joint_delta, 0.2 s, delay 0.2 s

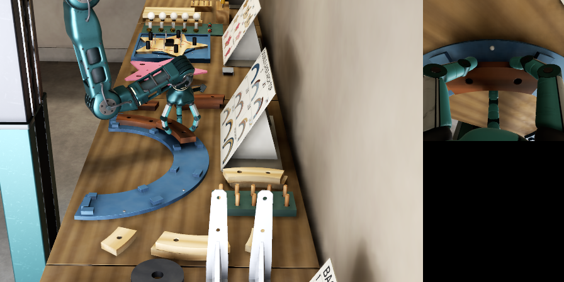R joints -26 2 110 37 -94 120, 345 200 898, 0 -1 -100, 8 -100 1, 64, tips 0 -39 152, 33 19 152, -37 22 152. Torso joints 771. Base. Camera 383 -1663 1788, 3 89 -45, 100 -3 2

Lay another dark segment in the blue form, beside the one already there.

R497496481498520489485t500504499i493501499m512492497 B500500500
